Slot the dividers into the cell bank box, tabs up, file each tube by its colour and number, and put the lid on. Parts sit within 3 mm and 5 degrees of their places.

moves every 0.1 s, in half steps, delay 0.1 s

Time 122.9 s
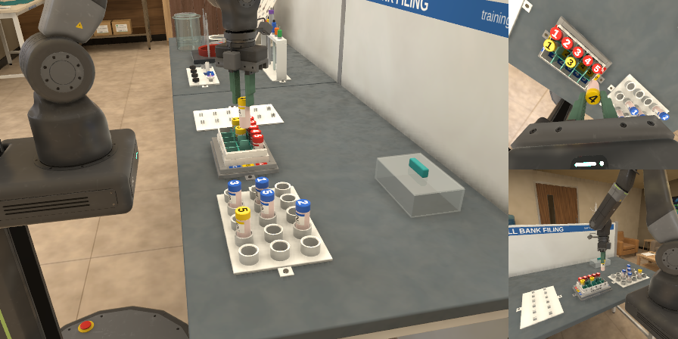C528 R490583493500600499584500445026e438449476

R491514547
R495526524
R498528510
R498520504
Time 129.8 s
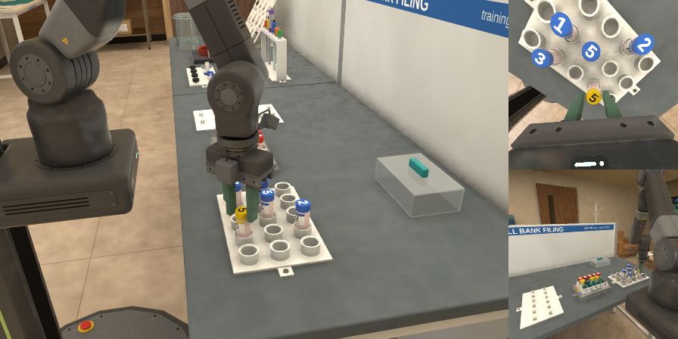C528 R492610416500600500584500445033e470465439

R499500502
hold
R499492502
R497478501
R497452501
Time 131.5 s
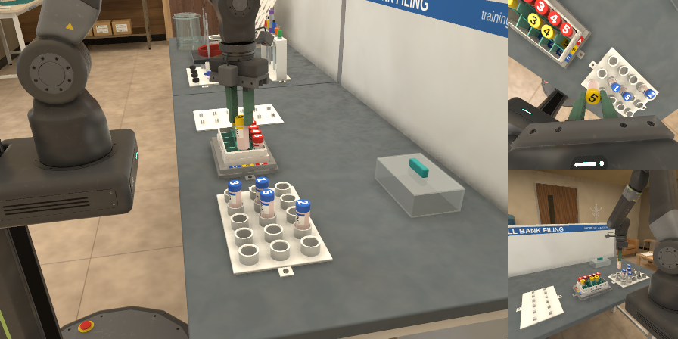C528 R491583464500600499584500445026e439448464

R496502615
R498502598
R498504579
R499512555
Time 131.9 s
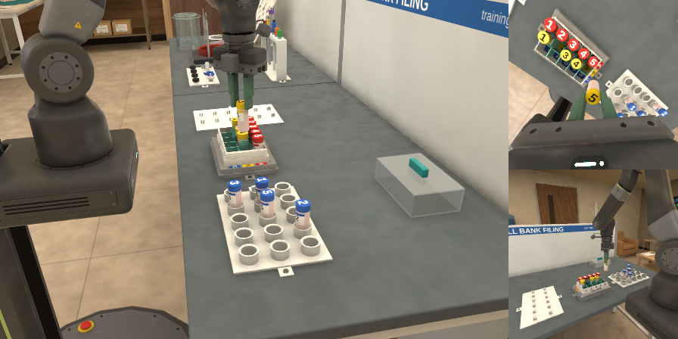C528 R490583487500600499584500445026e438449474

R499526530
R500530513
R498524504
R498512499
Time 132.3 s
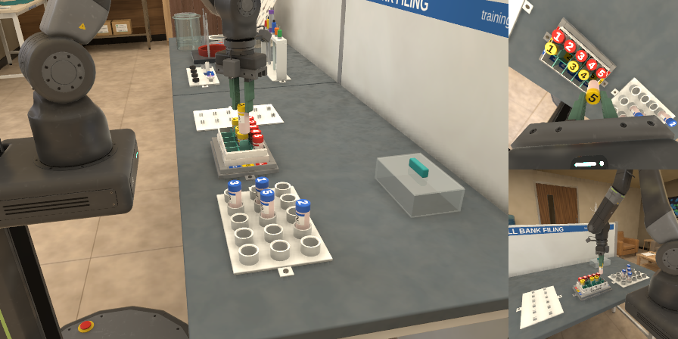C528 R490588494500600500584500445026e442451480

R498504499
hold
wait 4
R499500497
R500500496
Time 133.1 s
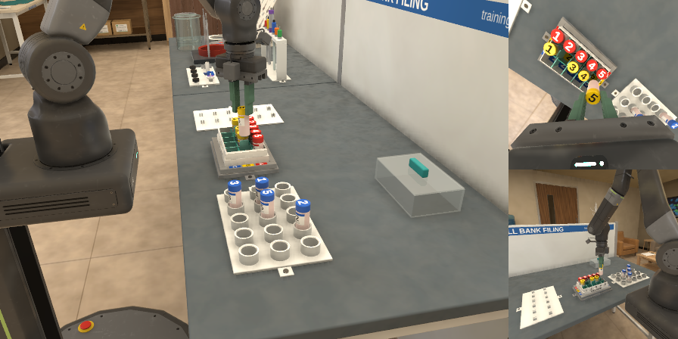C528 R490589494500600500584500445026e443452481

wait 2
R498498499
R498500499
R498506499502498501500
R498518499504498502500
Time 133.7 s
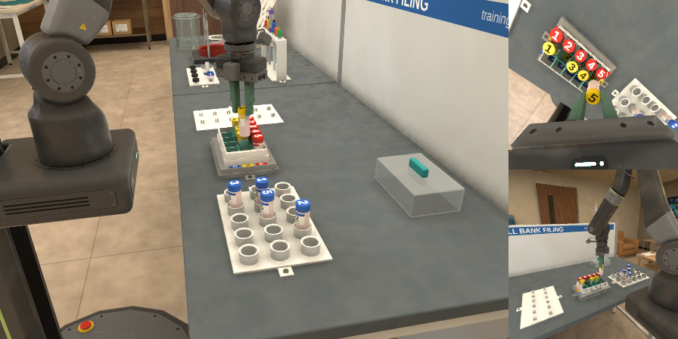C528 R490589493500600500584500445026e443452481

R500536500
R498552499
R498558499
R499554497
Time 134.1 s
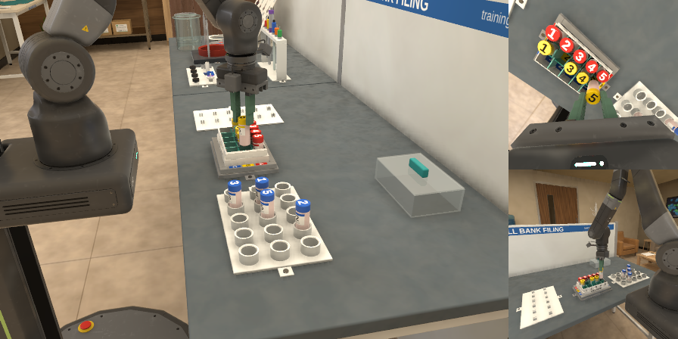C528 R490597494499600502584502446026e450456484

R499542497
R498532499
R498520499
R498510499
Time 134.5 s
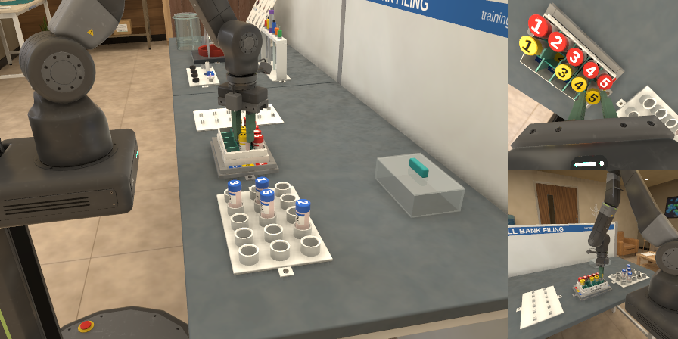C528 R490607493499600502584502446026e457462490

hold
hold
R498502499500500500510
R498502499500500500509
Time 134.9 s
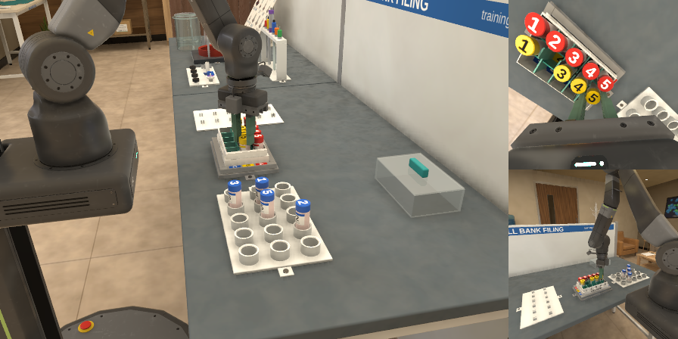C528 R490608494499600502584502446026e458463490

hold
hold
hold
hold
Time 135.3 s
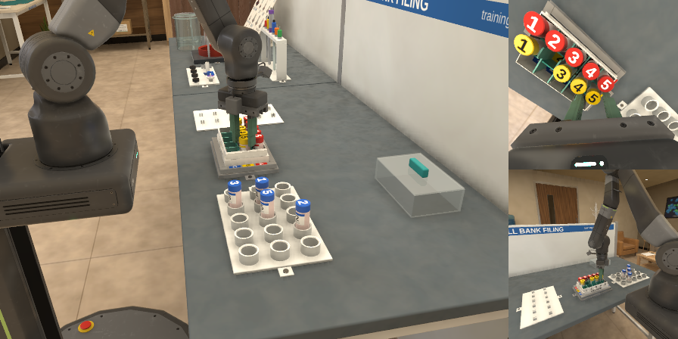C528 R490609494499600502584502446035e459463491

R501490498
R501476498
R499462493
R500452487
R505458467
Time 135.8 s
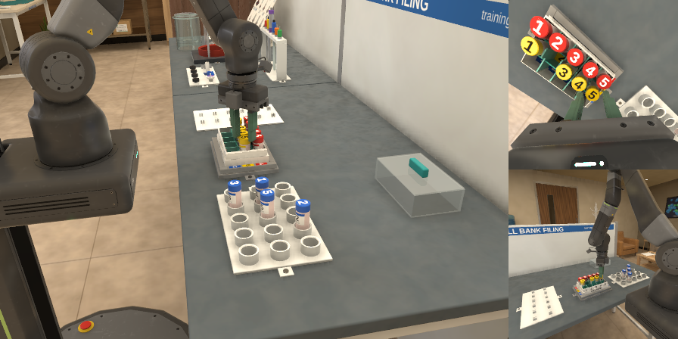C528 R491604493499600502584502446035e455460488

R512476437
R519492409
R522498389498502499500
R522498382
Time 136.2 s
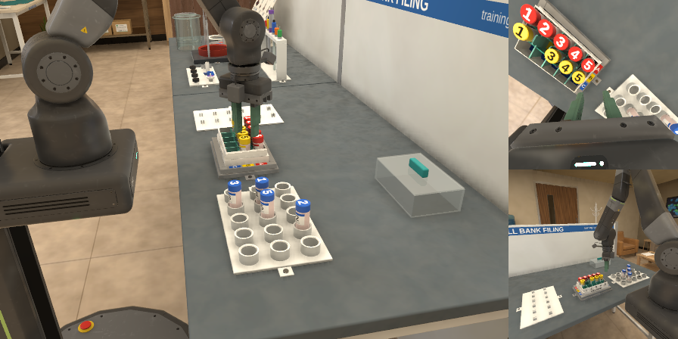C528 R493598481499600502584502446035e454456478

R522498382
R520502392498500499500
R517506408496500498500
R514516429
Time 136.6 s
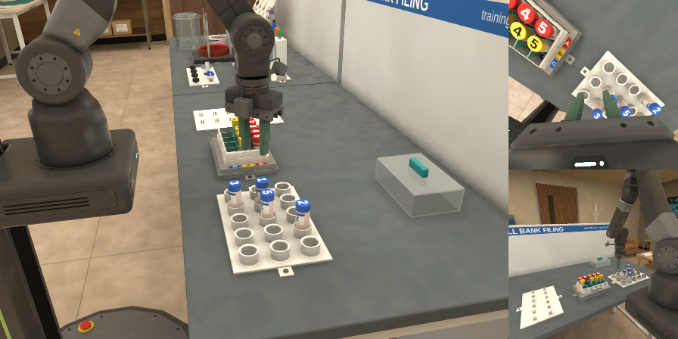C528 R498598456500600502584501445035e459456465

R510532451
R505544471
R502546487
R499538497
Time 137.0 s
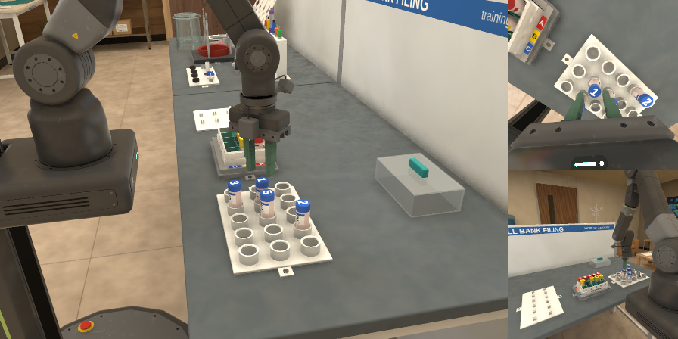C528 R501605445500600501584500445035e467461459

R497524501
R497510501
hold
hold
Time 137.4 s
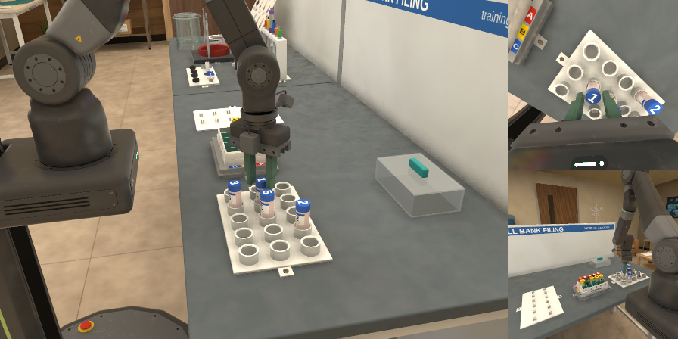C528 R501611444500600500584500445035e472465459

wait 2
R499500502
hold
R497498501
R497498501
hold
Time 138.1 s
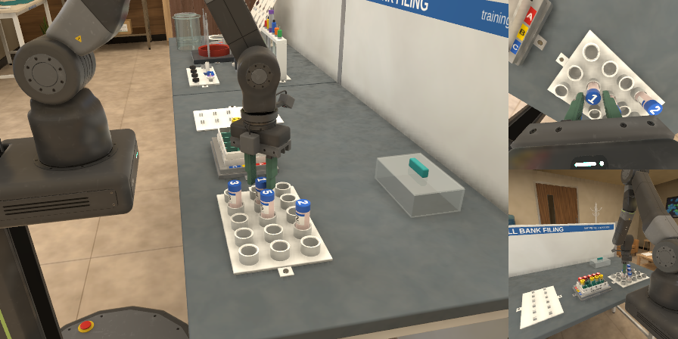C528 R501611444500600500584500445035e472465459

hold
R498498499500500500486
hold
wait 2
R497500501
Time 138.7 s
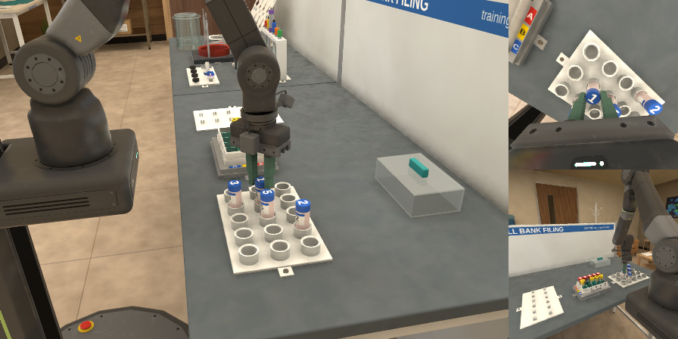C528 R501610444500600500584500445027e472465459

hold
R497492501
R497480501
R497456501
R497430501
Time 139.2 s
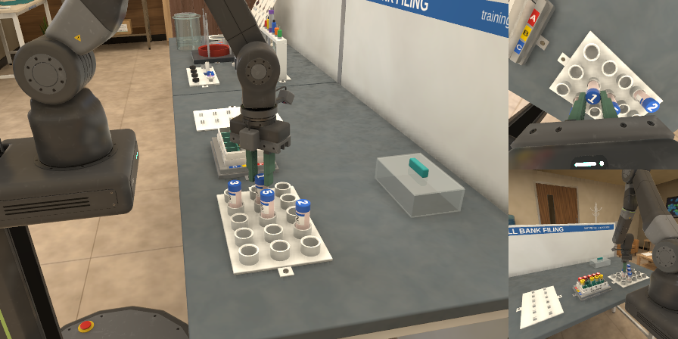C528 R501608444500600500584500445026e470464459

R497414505
R494410517
R487420541
R477440567
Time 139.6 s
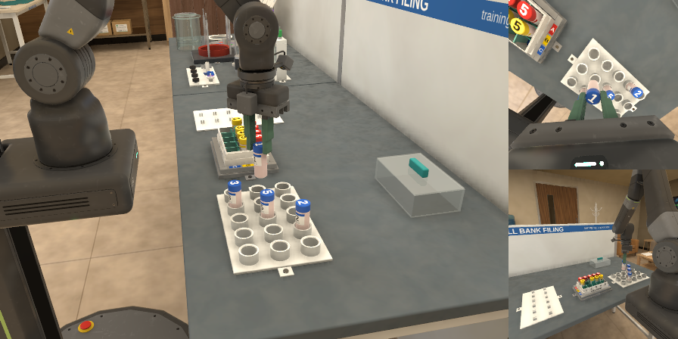C528 R500589447500600500584500445026e454454459

R470464592
R465484607
R461496614
R462500617
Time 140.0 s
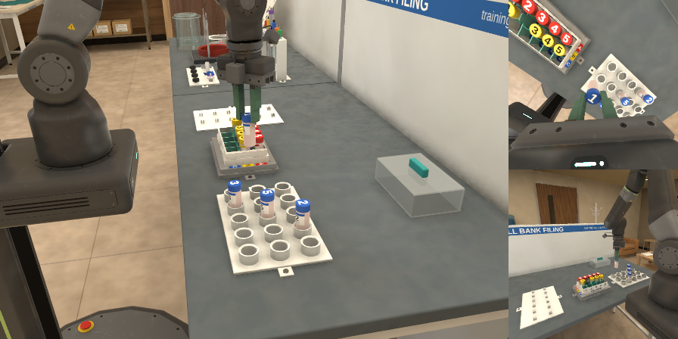C528 R494583467500600499584499445026e441449466

R462502617
R462502617
R463500615
R463500615
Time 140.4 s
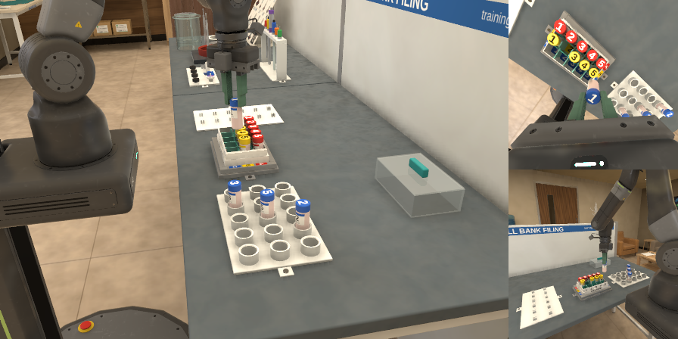C528 R486583493501600499584499445026e436448475

R466502610
R468502600
R473502585
R480504566
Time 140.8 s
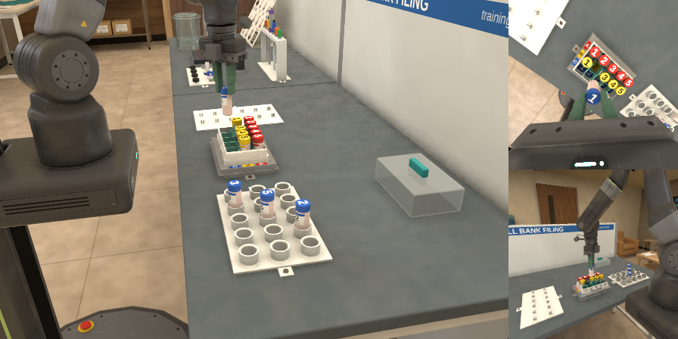C528 R478583515501600499584499445026e432450485

R487514542
R492526523
R498528510
R499522502
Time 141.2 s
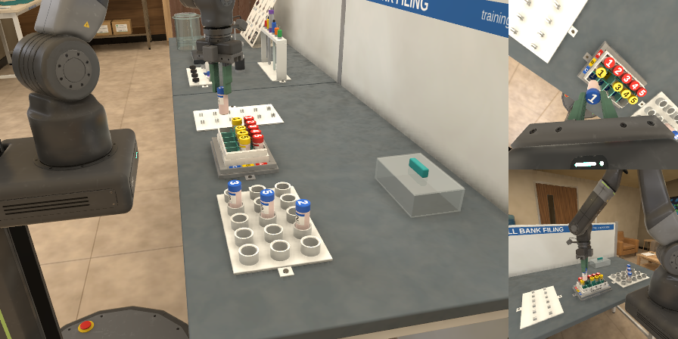C528 R476587524500600500584500445026e432452492

R498512499
hold
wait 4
R500500496
hold
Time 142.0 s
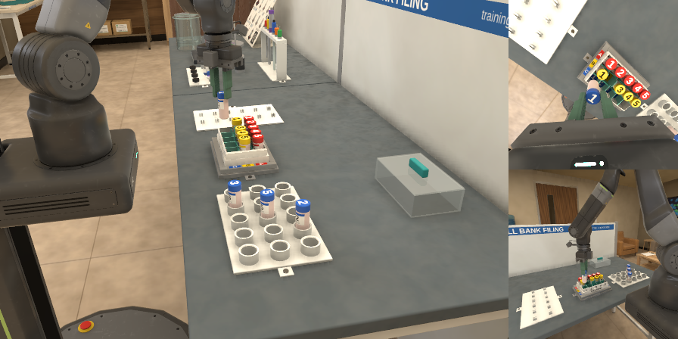C528 R476589524500600500584500445026e434453494

hold
R501498498
hold
R499500497
R499508497
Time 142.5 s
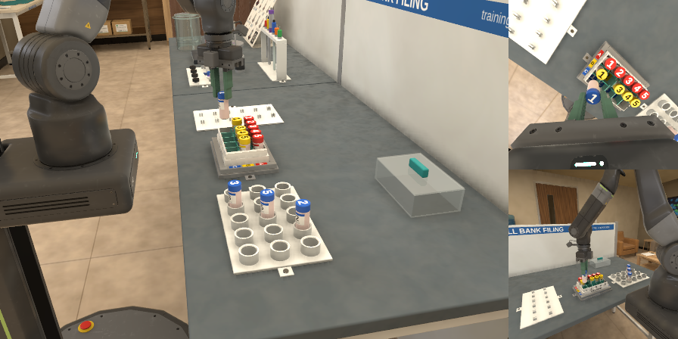C528 R476589524500600500584500445026e434453494

R498518499
R500536500
R500552500
R499558497
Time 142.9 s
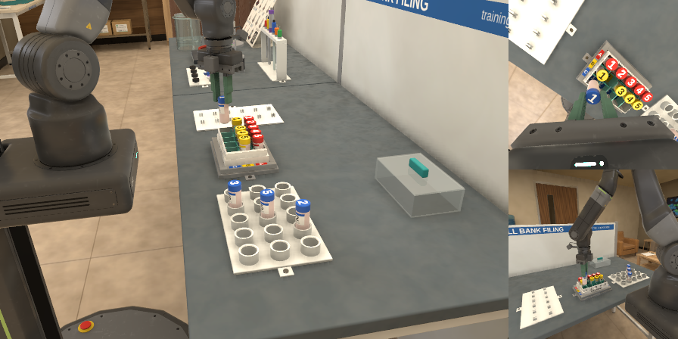C528 R476594524500600500584500445026e436456498

R499554497
R499544497
R499534497
R499520497
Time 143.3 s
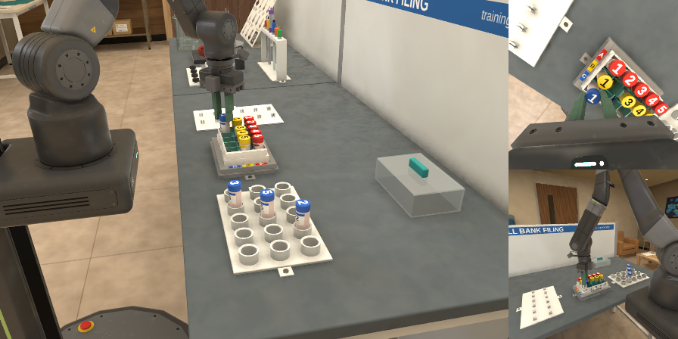C528 R476606524500600500584500445026e443462506

R498510499
hold
hold
hold
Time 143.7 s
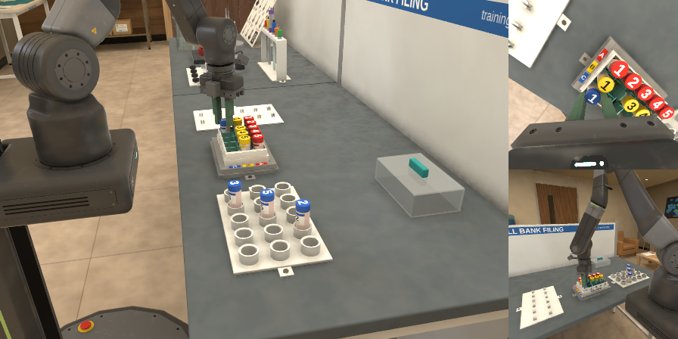C528 R476608524500600500584500445026e444464508

hold
R498506499500500500510
R498506499500500500509
hold
hold
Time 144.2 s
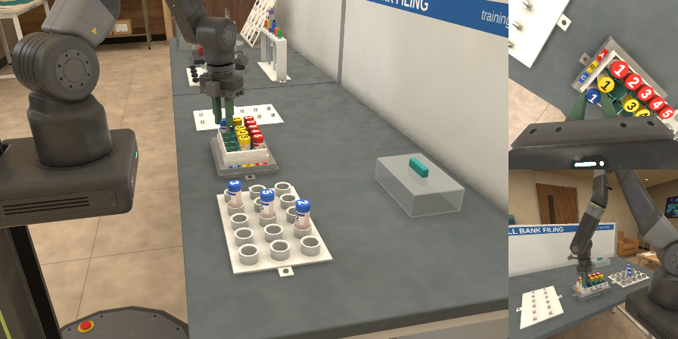C528 R476608524501600500584499445026e444464508

hold
hold
R501494498
R501480498
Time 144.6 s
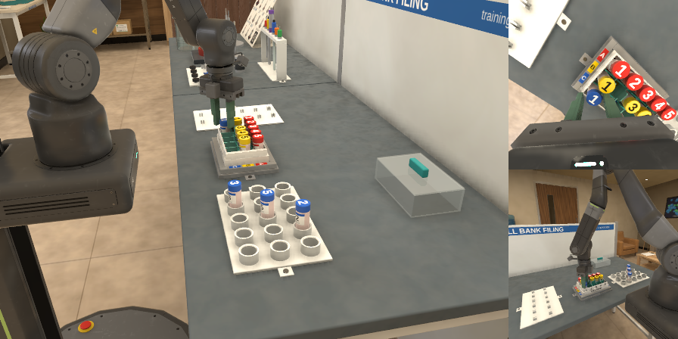C528 R476609524500600500584500445035e444465509

R501464494
R502450486
R510450469
R524468440
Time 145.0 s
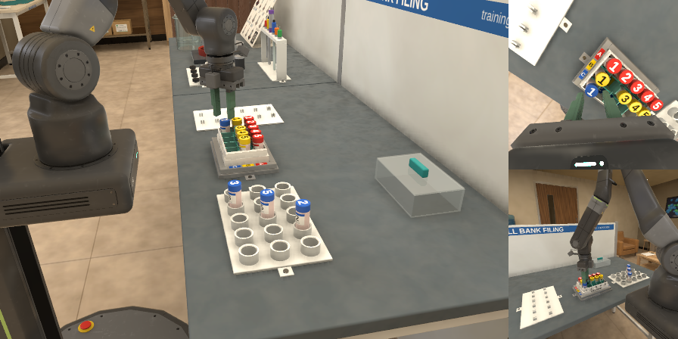C528 R477601522501600500584500445035e441460503

R537488413
R545498395
R548500384
R550500380
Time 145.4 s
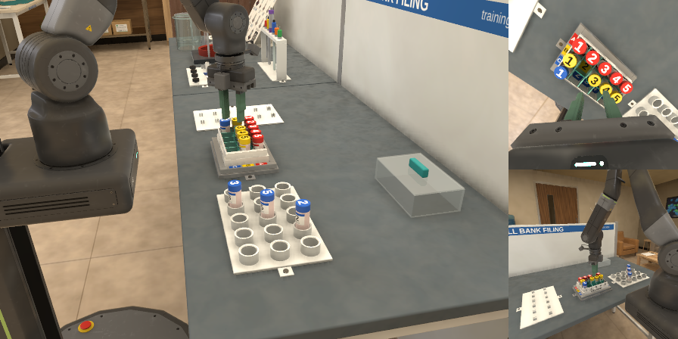C528 R485598503500600500584500445035e445456492

R551498378
R549498377
R548500379
R550500380
